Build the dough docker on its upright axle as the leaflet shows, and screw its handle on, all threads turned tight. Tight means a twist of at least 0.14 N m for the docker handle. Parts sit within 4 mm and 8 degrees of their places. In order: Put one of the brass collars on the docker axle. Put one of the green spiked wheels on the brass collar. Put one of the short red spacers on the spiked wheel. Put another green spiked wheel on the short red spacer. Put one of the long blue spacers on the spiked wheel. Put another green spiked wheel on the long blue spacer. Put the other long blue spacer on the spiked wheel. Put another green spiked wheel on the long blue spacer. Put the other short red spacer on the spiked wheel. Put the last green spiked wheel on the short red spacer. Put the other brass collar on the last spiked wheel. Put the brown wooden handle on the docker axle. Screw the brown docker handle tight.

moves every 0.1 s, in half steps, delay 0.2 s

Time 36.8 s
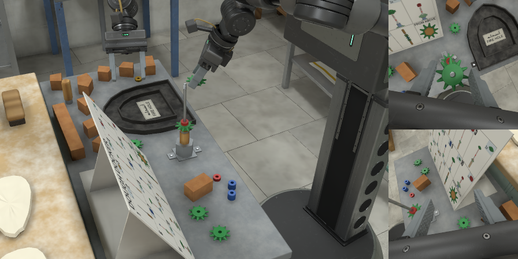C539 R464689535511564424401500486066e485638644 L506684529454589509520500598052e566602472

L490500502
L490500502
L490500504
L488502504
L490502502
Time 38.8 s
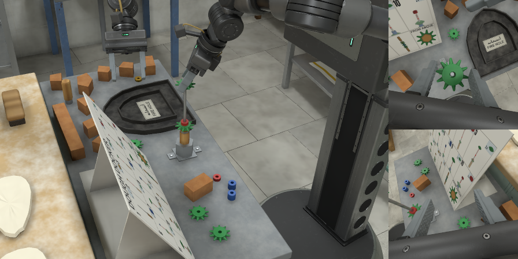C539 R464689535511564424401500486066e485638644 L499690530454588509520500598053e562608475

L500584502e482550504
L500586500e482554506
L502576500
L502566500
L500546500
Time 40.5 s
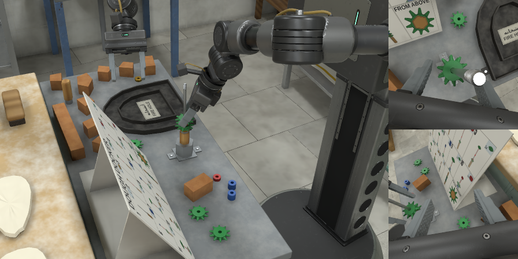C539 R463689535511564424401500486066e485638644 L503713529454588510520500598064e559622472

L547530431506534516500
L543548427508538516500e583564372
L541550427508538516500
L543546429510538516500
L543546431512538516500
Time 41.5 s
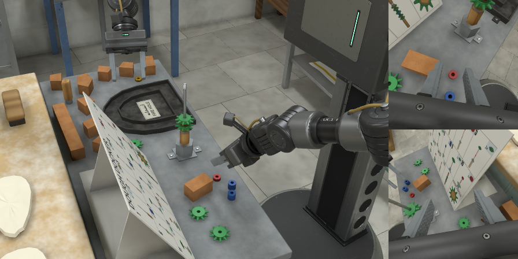C539 R464689535511564424401500486066e485638644 L526729496450571550571500571034e602648423

L525522464508520506500
L514512482
L504504492502504500500
hold
hold
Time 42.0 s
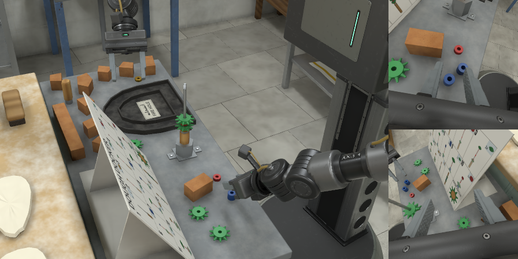C539 R464689535511564424401500486066e485638644 L532735486457564563582500557034e608651421

hold
L500510502500506500500
L500522504500514500500
L500540504500520500500
L498550504500520500500
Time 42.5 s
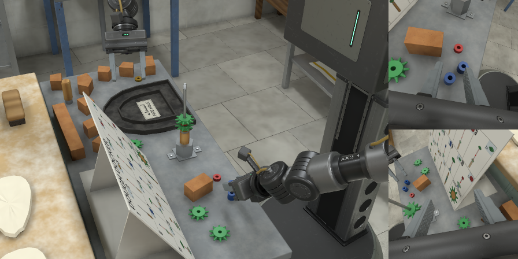C539 R464689535511564424401500486066e485638644 L532737486460564565585500553034e607652422

L500546504500514500500
L500534502500506500476
L502518500
hold
hold
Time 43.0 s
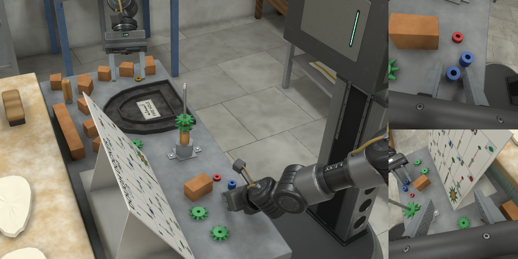C539 R463689535511564424401500486066e485638644 L532746487467564569590499544020e602658425

hold
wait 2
L498484500500498500500
L496464502500496500500
L488438514500490500500
L479422526500484500500
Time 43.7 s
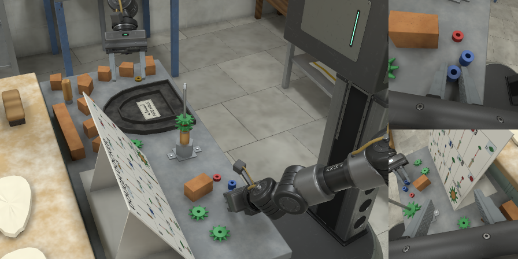C539 R463689535511564424401500486066e485638644 L532746487466564569590499544020e602658425

L469414539500474500500
L461410549500466500500e492458500
L459412553500462500500e482458506
L457410553500462502500e470456513
L459412551500462502500e460452519
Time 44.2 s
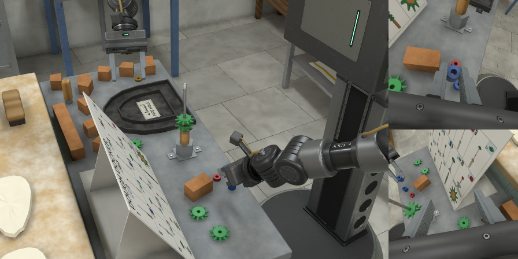C539 R464689535511564424401500486066e485638644 L525725495453564560578499562020e602646423

L459412551500462500500
L459412551500462500500
L457410553500462500500
L459412553500462500500
L459414553500462500500e422394588
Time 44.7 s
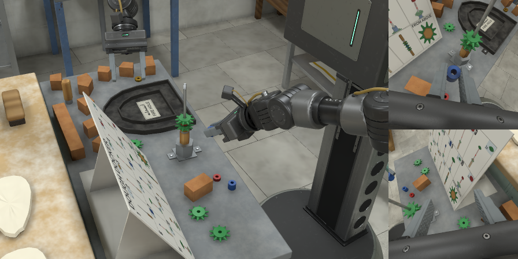C539 R464689535511564424401500486066e485638644 L515703508435564542554500584020e589632431

L459416555498462500500
L457422559498466500500
L455442563500472500500
L457472561500480500500
L471502543
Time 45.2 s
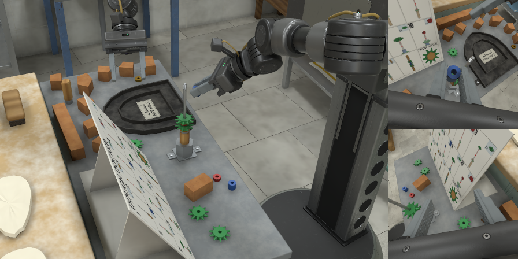C539 R464689535511564424401500486066e485638644 L504683522426564520526500596020e572607457

L486522522500496500500
L496520506
L500508500
hold
hold
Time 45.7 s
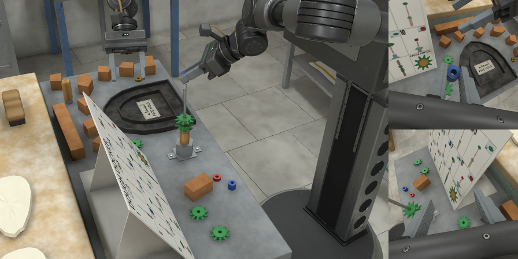C539 R463689535511564424401500486066e485638644 L499684530425564515520500598020e566608467

hold
L500502500
L500506498e500498502
L500508500
L500508500
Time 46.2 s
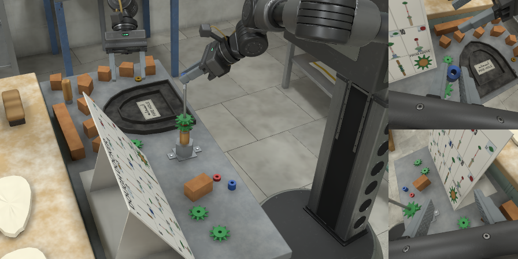C539 R463689535511564424401500486066e485638644 L499684530425564515520500598020e566608466

L500510502
L500510500
L500508500
hold
hold
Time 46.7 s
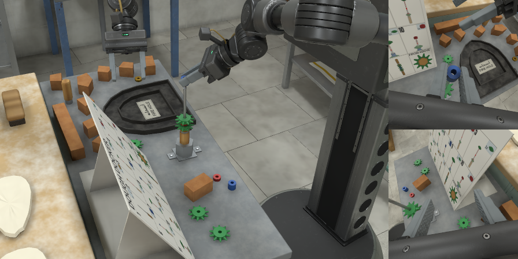C539 R463689535511564424401500486066e485638644 L499686530425564515520500598020e565609467

hold
L502520500
L502542498
L500572498
L500588498
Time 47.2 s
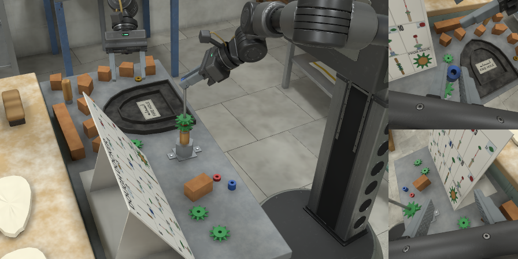C539 R464689535511564424401500486066e485638644 L499689530425564515520500598020e565610467

L500594500e482576498
L500582500
L502562502500500500500
L502540500500500500514
L502520500
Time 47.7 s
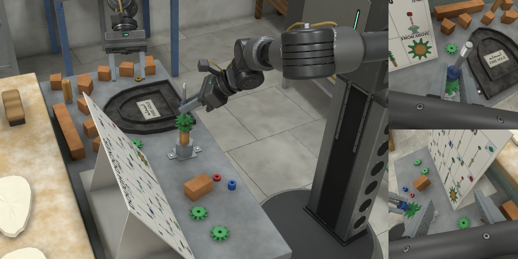C539 R463689535511564424401500486066e485638644 L499711530425564515520500598020e561630466

hold
hold
hold
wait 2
L518492496
L540484491500500500532
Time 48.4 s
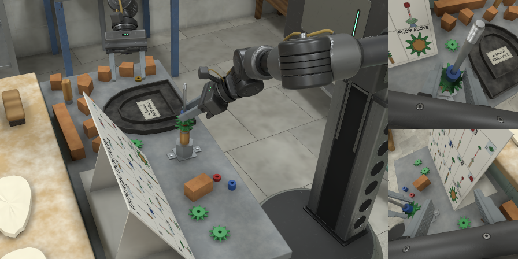C539 R463689535511564424401500486066e485638644 L499713530425564515520500598034e560632465

L564478475500498500500
L577480456500496500500
L565498427500494500500e543492435
L544522403500492500500e562522409
L524538388500492498500
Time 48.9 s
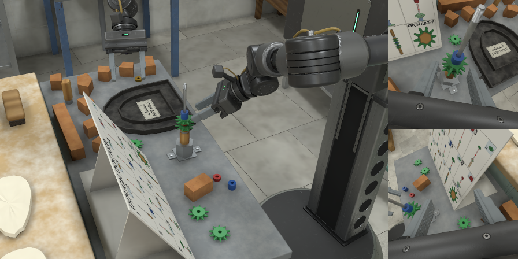C539 R464689535511564424401500486066e485638644 L512709524424564514518500598062e566628457

L516542386500492500500
L514542386500490500500
L514542388500490500500e592548422
L514542390500492500500e593544434
L512542390500492500500e601560438
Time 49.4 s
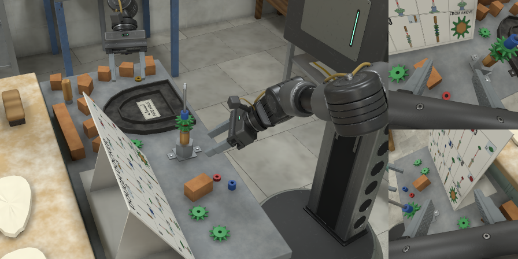C539 R464689535511564424401500486066e485638644 L517719497424564508510500599066e587640433

L514544388500490500500e599558446
L516544388500490500500e585544462
L514538390500492502500e571522471
L512538400500492502500
L510530420500492502500
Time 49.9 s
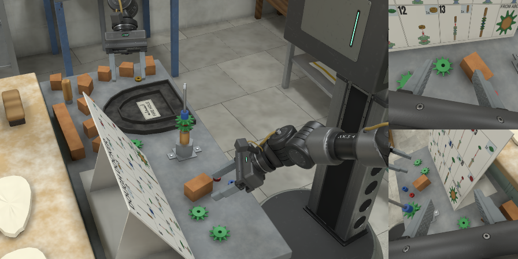C539 R464689535511564424401500486066e485638644 L520729469424565502503500600066e608651421

L507522446
L505512472500498500500e522512494
hold
hold
hold
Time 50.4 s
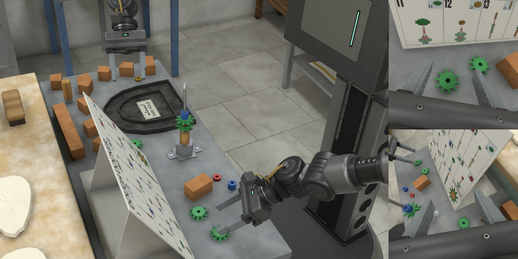C539 R464689535511564424401500486066e485638644 L522735454423564499499500600066e616654418

hold
hold
L500514500
L500530500
L500544500
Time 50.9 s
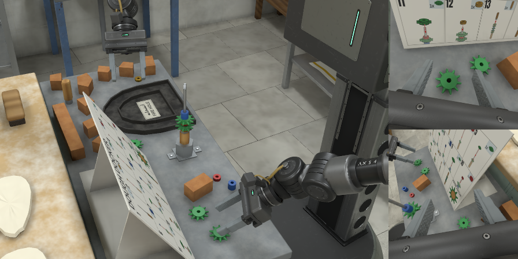C539 R464689535511564424401500486066e485638644 L522735454423564499498500600066e616655418

L500548500
L500540500
L500528500500500500476
hold
L500504500
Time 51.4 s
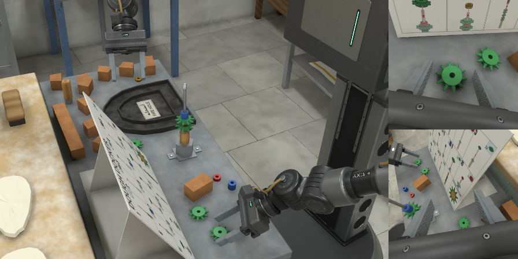C539 R463689535511564424401500486066e485638644 L521746454423564499498500600066e614662420

hold
hold
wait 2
L500482502
L500462506
L494440524e490458494
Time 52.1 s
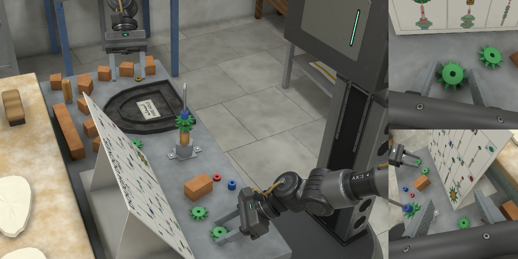C539 R463689535511564424401500486066e485638644 L521746454423564499499500600052e614662420

L487426544500504500500
L479420566500506500500
L474422578500508500500
L472424585500508498500
L472424585500508498500e432440525
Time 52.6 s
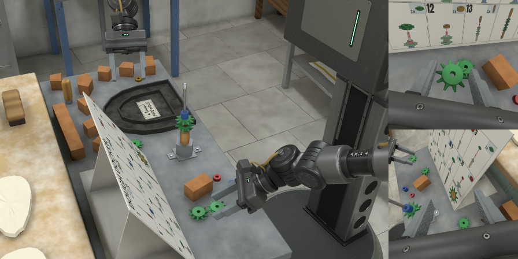C539 R464689535511564424401500486066e485638644 L518728466423564502502500600052e609652421

L472422585500508500500e427432533
L474424586500508500500e427430541
L474424586500508500500e425426549
L474424586500508500500
L472422585500508500500
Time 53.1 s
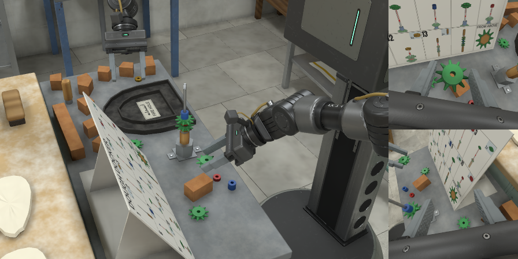C539 R464689535511564424401500486066e485638644 L512709487424564507509500600052e592636429

L474424586500508498500
L474424586500506498500
L474426586500506500500
L472426589500508500500e454426581
L472434589498508500500e460434581
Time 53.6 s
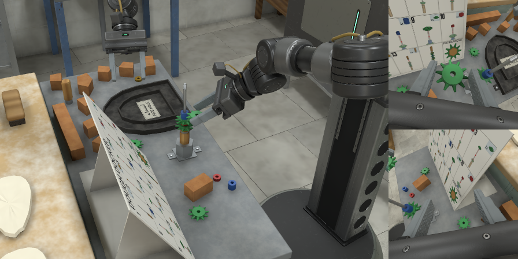C539 R464689535511564424401500486066e485638644 L505690509424564512515499599052e577617446

L472450591500506500500e458450583
L476476586500504500500e458474579
L483502560
L489522530
L496520508
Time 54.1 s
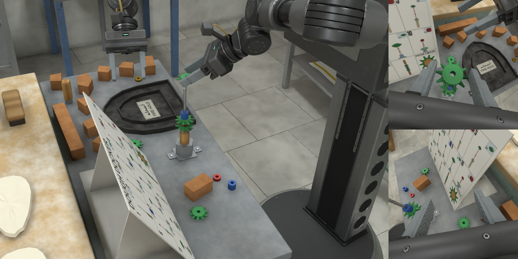C539 R463689535511564424401500486066e485638644 L499681529425565515519500598052e567607465

L500510500
hold
hold
hold
L500502500
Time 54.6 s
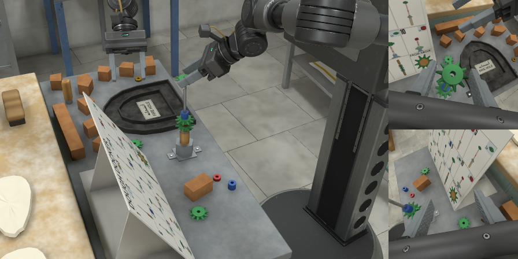C539 R464689535511564424401500486066e485638644 L499684530425564515520500598052e566609466

L500506498
L502508500
L502508500
L502510500
L500510500
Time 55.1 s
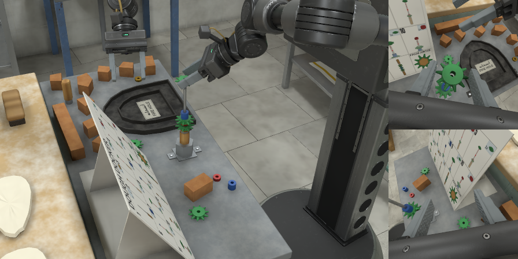C539 R464689535511564424401500486066e485638644 L499685530425564515520500598052e565610466

L500508500
hold
hold
hold
L500516500
L500534500
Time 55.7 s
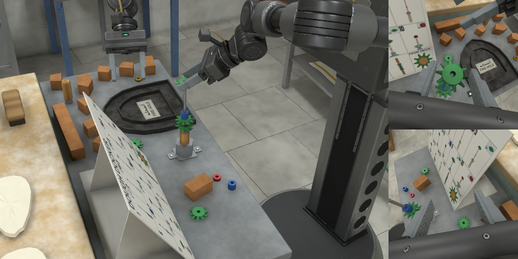C539 R464689535511564424401500486066e485638644 L499687530425564515520500598052e565611466

L500560500
L500572500
L500576500e486564496
L502568498e490552498
L502550498e494538498
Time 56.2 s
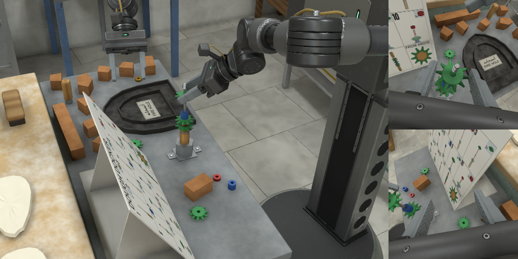C539 R463689535511564424401500486066e485638644 L499701530425565515519500598052e562623465

L502532500500500500514
L500514500
hold
hold
hold
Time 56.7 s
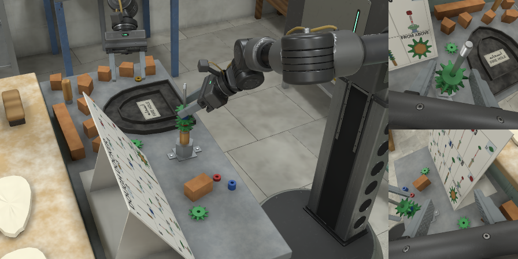C539 R463689535511564424401500486066e485638644 L499708530425565515520500598067e561629465

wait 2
L516492496
L536486493500500500468
L564482481500502502500
L581486472500508502500
L579512454500516500500
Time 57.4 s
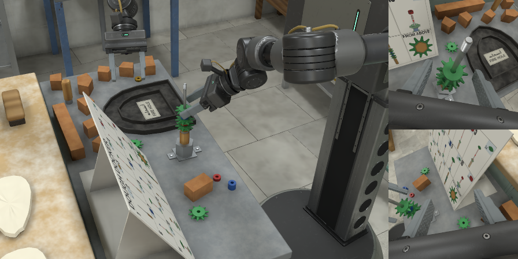C539 R463689535511564424401500486066e485638644 L503707529425565515520500598060e563627462

L567542439500524498500
L553566429500530498500
L547574427502534500500
L543574427502534502500e628596406
L543572431500532502500e613568430
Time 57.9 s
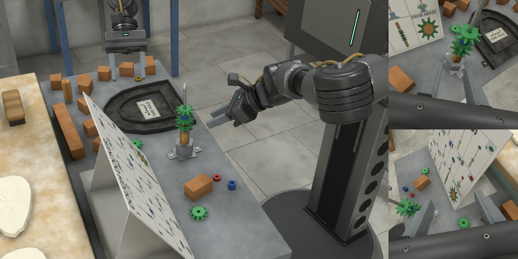C539 R463689535511564424401500486066e485638644 L519712518428565525534500594034e578638441

L541572433500532502500e595544450
L539570437500530500500e579534464
L529554449502524500500e556520475
L521536464502516500500
L510518482
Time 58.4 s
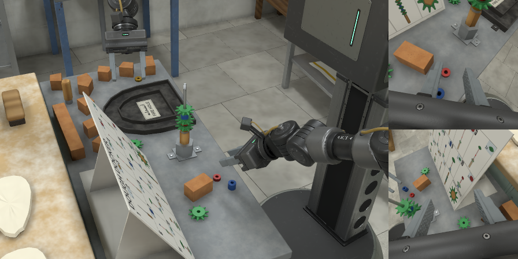C539 R464689535511564424401500486066e485638644 L529730501438565544558500582034e604654423

hold
L500500500
hold
hold
L500516500
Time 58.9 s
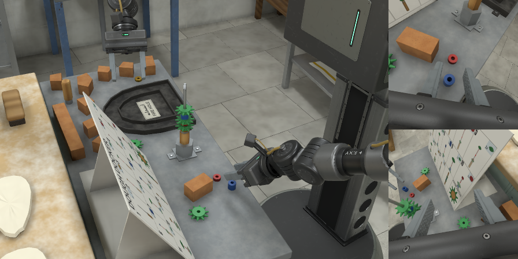C539 R463689535511564424401500486066e485638644 L532735496441564549564500577034e608656421

L500532500
L502544502
L500546500
L500540500
L500528500500500500476
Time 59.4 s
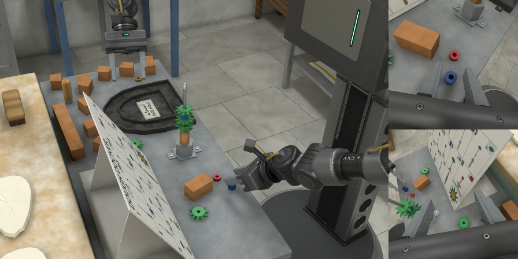C539 R464689535511564424401500486066e485638644 L532740496441564549563500577034e608660422

L502512500
hold
L500500500
hold
hold
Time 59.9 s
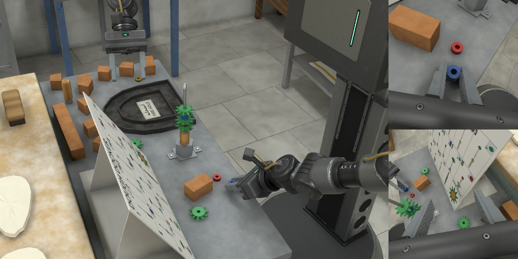C539 R464689535511564424401500486066e485638644 L532746496441564549564500577021e608665424

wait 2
L500482500
L498460502
L488434512500494500500e486454496
L475416526500488500500
L463402537500482500500
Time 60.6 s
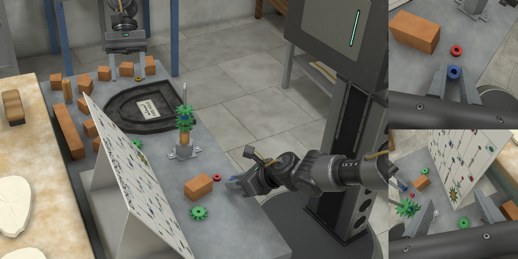C539 R464689535511564424401500486066e485638644 L532741496441564549563500577020e607660423

L457400543498480500500
L455398545498478500500
L455400547500476500500e423416541
L455402545500476500500e419400552
L455400545500476500500e421386564
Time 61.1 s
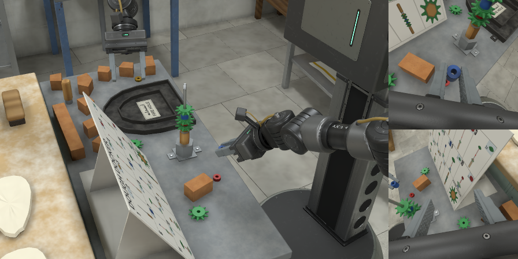C539 R463689535511564424401500486066e485638644 L523720505434564539551500586020e597648426

L455400545500476500500
L455400547500476500500
L453404547500476500500
L449410551500478500500
L445430557500482500500e454412611
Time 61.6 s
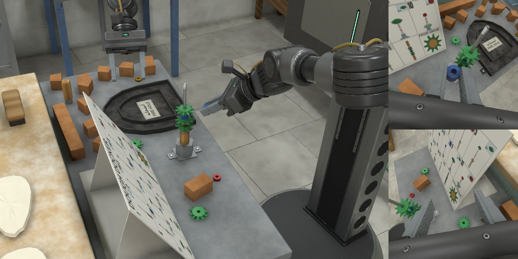C539 R463689535511564424401500486066e485638644 L511693517427564524531500595020e576615448

L447456559500486498500
L461494543
L480518524
L494522506500500502500
hold
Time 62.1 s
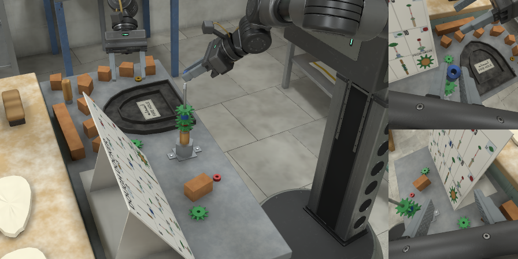C539 R463689535511564424401500486066e485638644 L500682530425565515520500598020e567605467

hold
hold
hold
L500502500
L500506498
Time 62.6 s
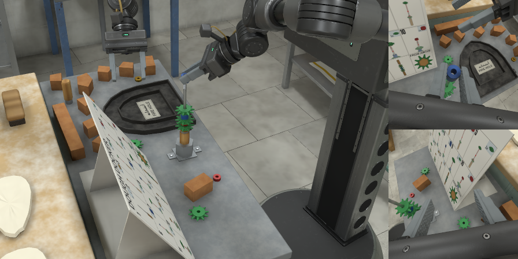C539 R464689535511564424401500486066e485638644 L499684530425564515520500598020e566606468

L500508498
L500508500
L500508500
L500510500
L500508500
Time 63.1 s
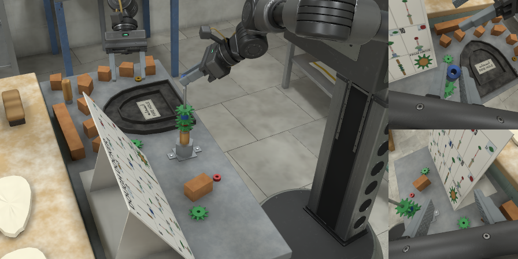C539 R464689535511564424401500486066e485638644 L499685530425564515520500598020e566607467

hold
hold
hold
L502514500
L502530500
L500552500
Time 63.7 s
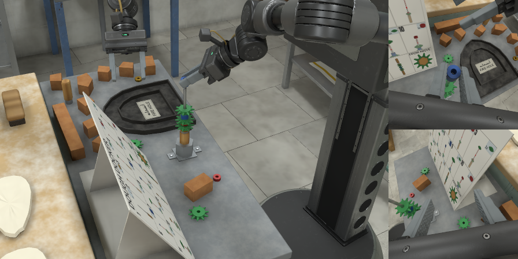C539 R464689535511564424401500486066e485638644 L499687530425564515520500598020e565608467

L500564500
L500566500e484554500
L500556500e488542502
L502540500e494530498
L504526500500500500514
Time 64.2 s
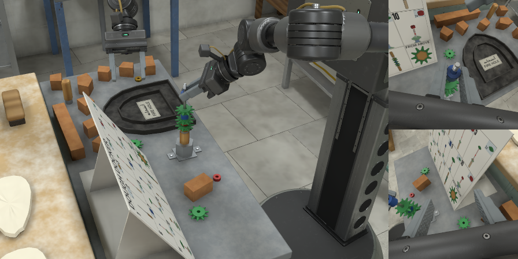C539 R463689535511564424401500486066e485638644 L499700530425564515520500598020e562620467

L502512500
hold
L500502500
hold
hold
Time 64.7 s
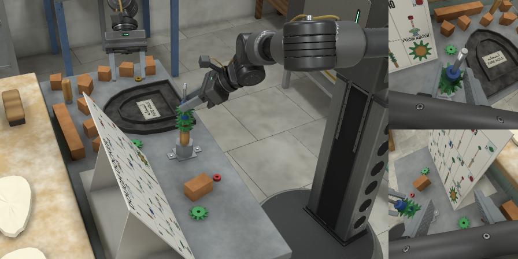C539 R463689535511564424401500486066e485638644 L499705530425564515520500598034e561623467

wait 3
L512482498
L526468491500500500532
L539466469500506500500
L541482445500512500500
L530516421500520500500
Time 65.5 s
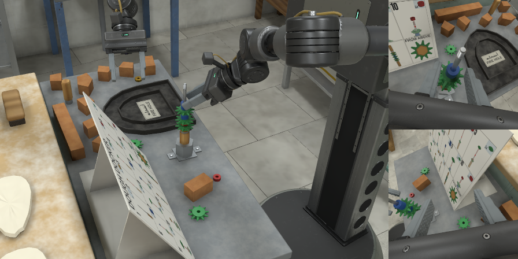C539 R463689535511564424401500486066e485638644 L502701529425564515520500598045e562621466

L514548408500524500500
L506566402502526500500e588586386
L504568404502528500500e588572408
L506566404500528500500e579564428
L506568402500528500500e571554443
